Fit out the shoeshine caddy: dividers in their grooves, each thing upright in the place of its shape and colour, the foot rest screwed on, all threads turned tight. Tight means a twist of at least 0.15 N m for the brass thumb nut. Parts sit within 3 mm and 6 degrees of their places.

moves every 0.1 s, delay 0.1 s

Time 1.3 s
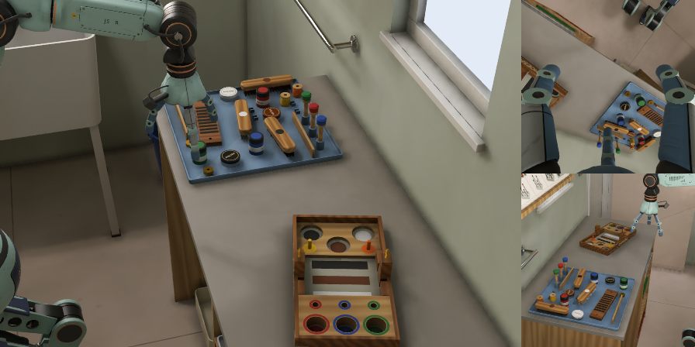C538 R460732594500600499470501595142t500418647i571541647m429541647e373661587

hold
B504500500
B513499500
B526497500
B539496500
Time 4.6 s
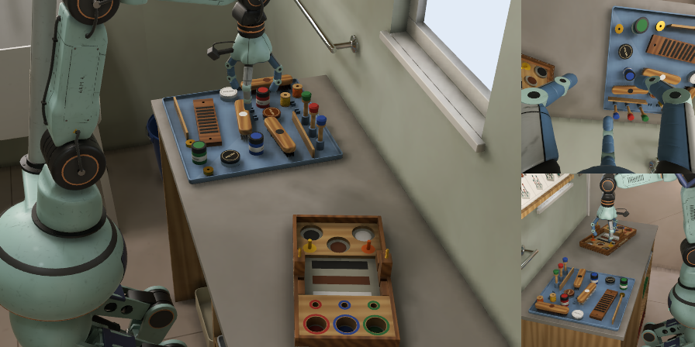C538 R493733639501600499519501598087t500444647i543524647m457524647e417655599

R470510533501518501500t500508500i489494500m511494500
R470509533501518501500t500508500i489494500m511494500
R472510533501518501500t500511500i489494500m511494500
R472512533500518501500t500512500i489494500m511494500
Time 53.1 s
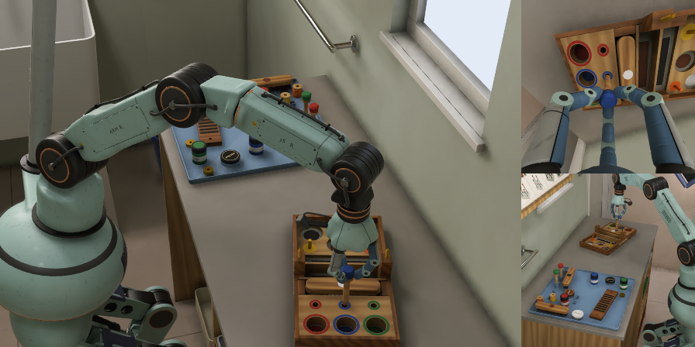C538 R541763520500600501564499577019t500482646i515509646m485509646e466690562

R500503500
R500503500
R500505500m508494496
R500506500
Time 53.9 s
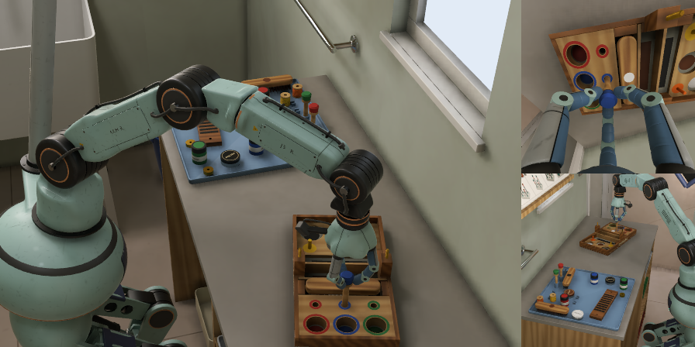C538 R541767520500600502564498577019t500482646i515509646m485508646e466691562

R500506500
R500506500
R500505500
R500504500
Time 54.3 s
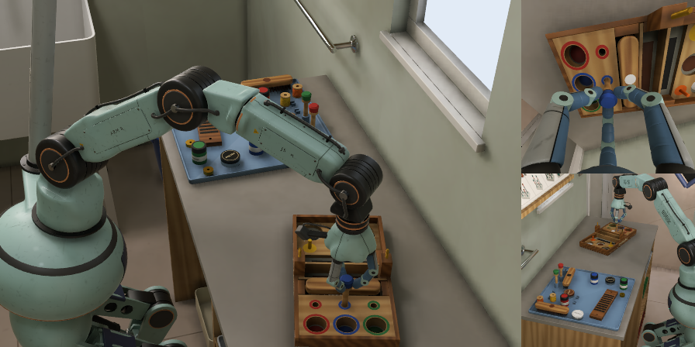C538 R541769520500600502564498577019t500482646i515509646m485508646e467692562

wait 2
Rt500504498i495497498m504498498
Rt500499500i499500500m501500500
Rt500498500i502501500m498501500
Rt500496500i504502500m496502500
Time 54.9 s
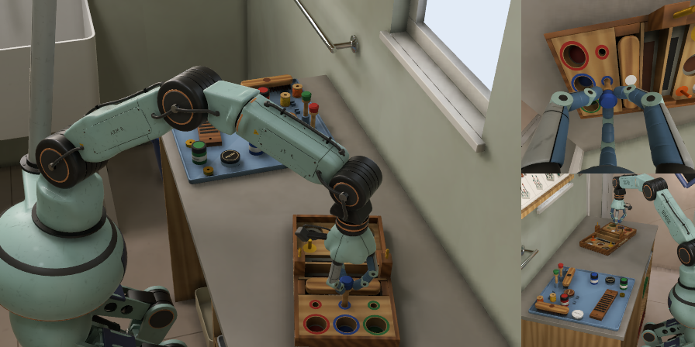C538 R541770520501600502564498577020t500481646i516509646m484509646e467692562

Rt500493500i506503500m493504500
Ri506503500
hold
hold
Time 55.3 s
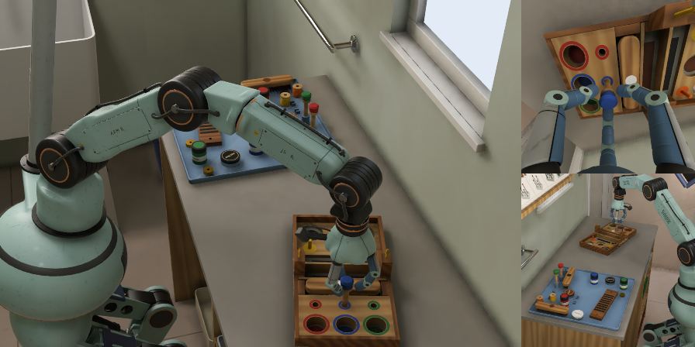C538 R541770520500600502564498577033t500475646i521512646m479512646e467692562

R500495500
R500485500
R500475506
R499469516
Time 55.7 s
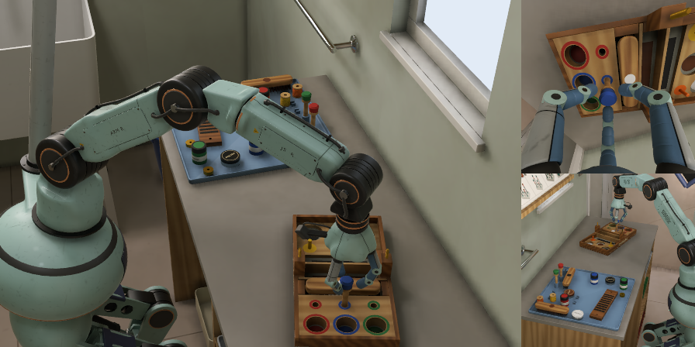C538 R542767520501600502564498577037t500474646i523513646m477513646e467691562

R498471531
R497481545500500501500
R496490552
R496496555
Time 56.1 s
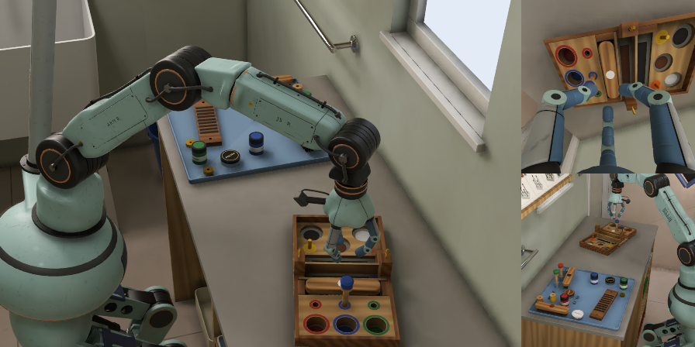C538 R541756532500600501564499577037t500474646i523513646m477513646e463683570

R496499555500500500500
R496499555
R495499555
R496499555
